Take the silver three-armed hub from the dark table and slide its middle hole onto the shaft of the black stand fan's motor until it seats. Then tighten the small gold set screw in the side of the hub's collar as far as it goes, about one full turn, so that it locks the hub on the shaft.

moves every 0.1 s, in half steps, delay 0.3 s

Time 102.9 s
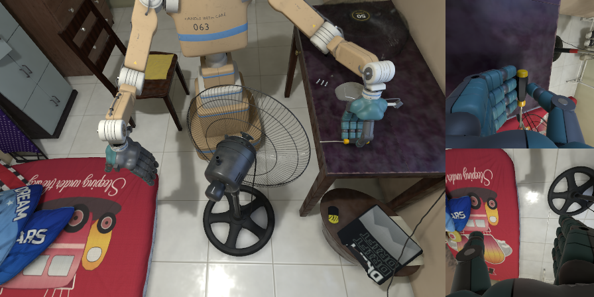C559 R384729364484598494598516493156t500404681i543593684m514593684r486593684l457593684e386685449 L616723389499592462496462408020t500528680i543482683m514482683r486482683l457482683e594682493

hold
L497494503
hold
hold
R497496503 L490490501498502501500
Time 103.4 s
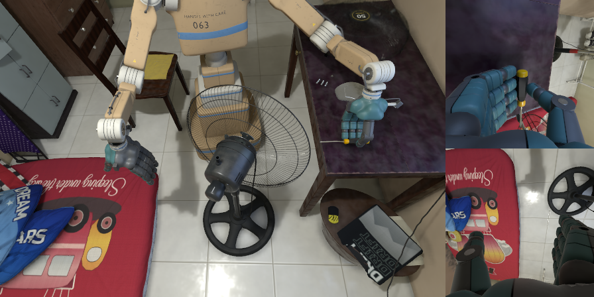C559 R384728364484598494598516493156t500404681i543593684m514593684r486593684l457593684e387683449 L616723389499592462496462408020t500528680i543482683m514482683r486482683l457482683e594681493

L478488499494502500500
L463484496490504501500
L449480494486506503500
L431476490482508504500
L416476489480510503500
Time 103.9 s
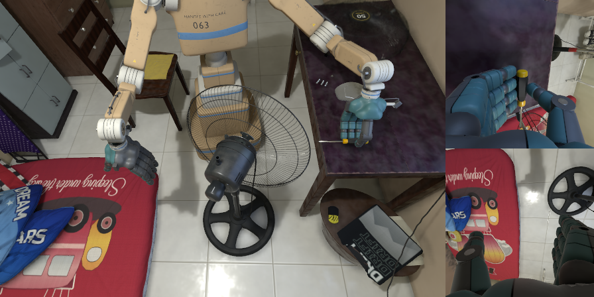C559 R384728364484598494598516493156t500404681i543593684m514593684r486593684l457593684e386683449 L613722388498591459495459409020t500528680i543482683m514482683r486482683l457482683e594683495

L406478490476510504500
L404480492475510507500
L403486493475510508500
L403490493475510508500
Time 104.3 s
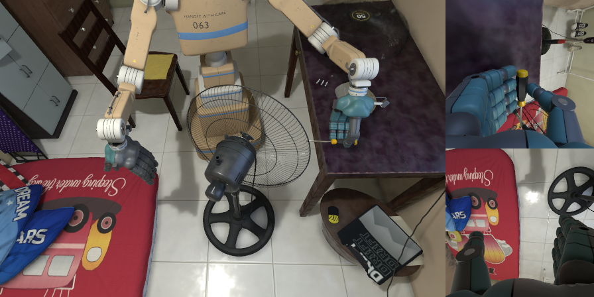C559 R384728364484598494598516493156t500404681i543593684m514593684r486593684l457593684e387683449 L597718386494585447490447416020t500528680i543482683m514482683r486482683l457482683e593689501

L401496494473512507500
L401498496473512507500
L401500502474510509500
L403500506472510510500
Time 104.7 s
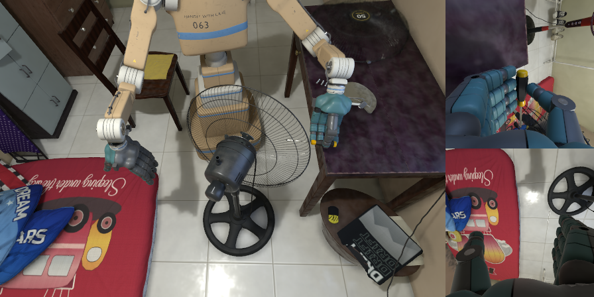C559 R384728364484598494598516493156t500404681i543593684m514593684r486593684l457593684e387683449 L576715383485573433488432428020t500528680i543482683m514482683r486482683l457482683e586700507

L403502512470512510500
L405502518470514510500
L407500525468514513500
L409498531467512514500
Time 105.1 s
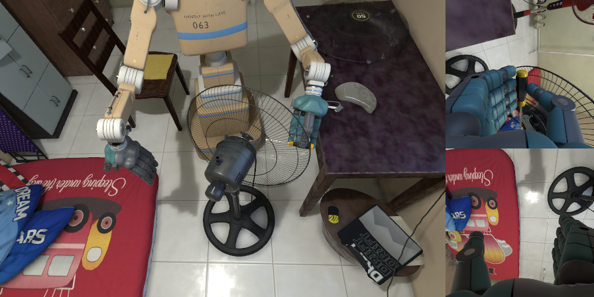C559 R383728364484598494598516493156t500404681i543593684m514593684r486593684l457593684e387683449 L555716383476556421487417445020t500528680i543482683m514482683r486482683l457482683e574713514

L411496537467512515500
L412494540467512515500
L414492540469510515500
L419490540471508514500
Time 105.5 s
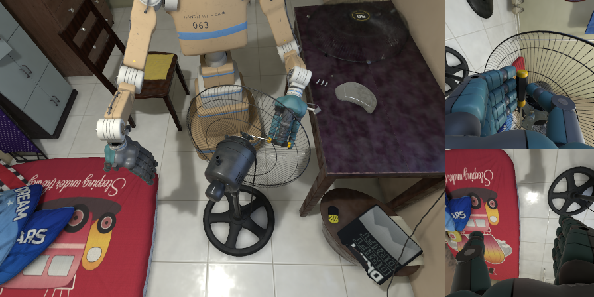C559 R383728364484598494598516493156t500404681i543593684m514593684r486593684l457593684e387683449 L534716389464533413491406468020t500528680i543482683m514482683r486482683l457482683e556724527

L431488534474506511500
L446490529480506509500
L462492519487506506500
L477494512491504505500
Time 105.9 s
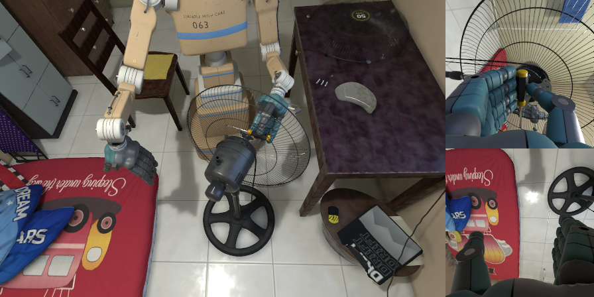C559 R383728364484598494598516493156t500404681i543593684m514593684r486593684l457593684e387683449 L516714397457509410499401490020t500528680i543482683m514482683r486482683l457482683e535728538

L490496508
L498498505
hold
hold
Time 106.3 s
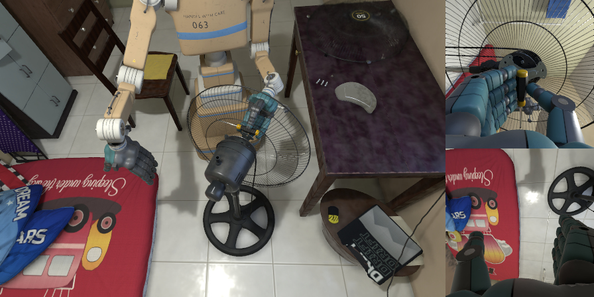C559 R383728364484598494598516493156t500404681i543593684m514593684r486593684l457593684e387683449 L509713400455499411504400499020t500528680i543482683m514482683r486482683l457482683e527729541

hold
hold
L503498501
L504498501
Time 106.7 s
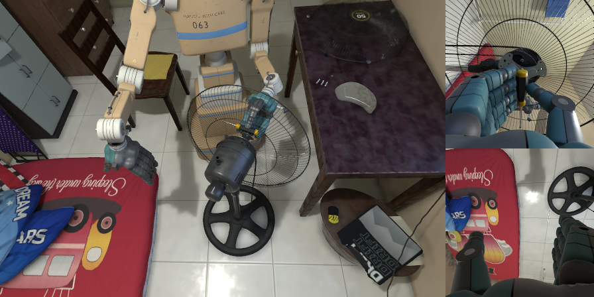C559 R383728364484598494598516493156t500404681i543593684m514593684r486593684l457593684e387683449 L508713401454499411504400499020t500528680i543482683m514482683r486482683l457482683e527729541

hold
hold
L501496502
hold
L500496500
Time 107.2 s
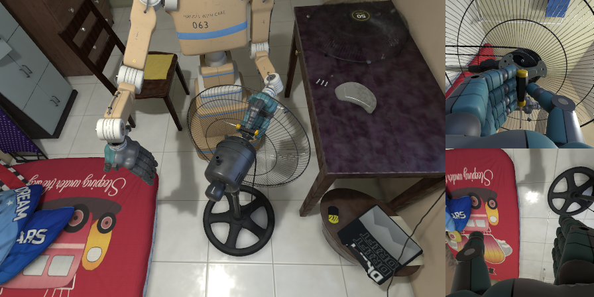C559 R383728364484598494598516493156t500404681i543593684m514593684r486593684l457593684e387683449 L509713400454499411504400499020t500528680i543482683m514482683r486482683l457482683e528729541

L496496495
L492496488
L489496480
L489496480
L491496486
L496496493
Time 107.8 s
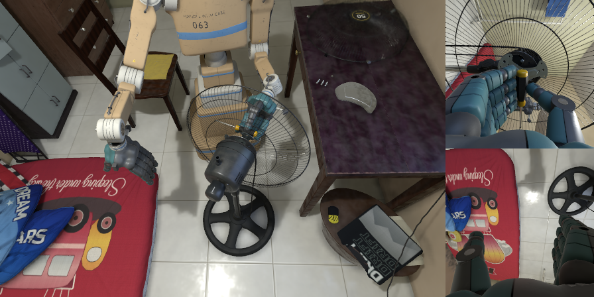C559 R383728364484598494598516493156t500404681i543593684m514593684r486593684l457593684e387683449 L507713397454499411504400499020t500528680i543482683m514482683r486482683l457482683e526728538

L499496498
hold
hold
L500496500
